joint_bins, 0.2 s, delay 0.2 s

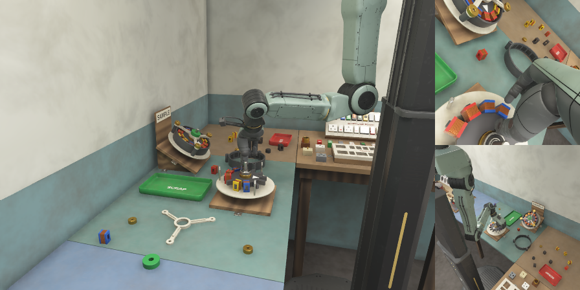R joints -27 -13 108 -31 -102 99, 382 41 98, -2 10 -100, 24 -97 -10, 19, tips 19 30 149, 20 84 150, 8 51 85, -13 49 77. Torso joints 833. Base. Camera 204 1029 512, 26 -91 -32, -96 -27 0

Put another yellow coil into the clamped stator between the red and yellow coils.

137 130 141 126 117 116 41 128 128 128 128 128 128 128 128 128 128 128 128 128 128 128 128
